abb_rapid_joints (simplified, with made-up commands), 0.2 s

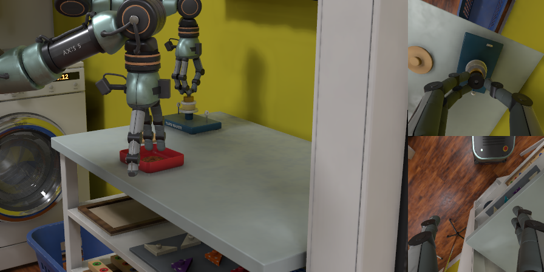R joints 22 -7 93 -7 -114 -90, 518 -194 159, 0 0 -100, 0 100 0, 126, tips 0 -75 146, 12 74 147, -12 74 147. L joints 11 51 68 50 -87 -135, 438 601 114, 1 -1 -100, 47 88 0, 21, tips 0 22 145, 12 -18 147, -12 -14 146. Torso joints 826. Base. Camera 816 -1285 503, -17 95 -27, 98 18 0
T_ROB_R: MoveAbsJ [21.7,-7.3,92.9,-7.4,-114.5,-90.4], v10, fine, tool0;
T_ROB_R: g_MoveTo 126.1;
T_ROB_R: Set_thumb [0.0,-74.9,145.6];
T_ROB_R: Set_index [11.5,73.6,146.7];
T_ROB_R: Set_middle [-11.5,73.6,146.7];
T_ROB_L: MoveAbsJ [11.4,51.2,68.0,50.3,-87.0,-135.3], v10, fine, tool0;
T_ROB_L: g_MoveTo 20.6;
T_ROB_L: Set_thumb [0.0,21.7,144.8];
T_ROB_L: Set_index [11.5,-18.4,146.8];
T_ROB_L: Set_middle [-11.5,-13.6,146.4];
Set_torso [825.9];
Set_base [0.0,0.0,0.0];

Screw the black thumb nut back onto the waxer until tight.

T_ROB_L: MoveAbsJ [10.9,52.7,69.6,51.8,-88.1,-134.6], v60, fine, tool0;
T_ROB_L: g_MoveTo 26.0;
T_ROB_L: Set_thumb [0.0,24.7,144.7];
T_ROB_L: Set_index [11.5,-20.5,146.8];
T_ROB_L: Set_middle [-11.5,-17.6,146.4];
Set_base [-0.1,0.0,0.0];
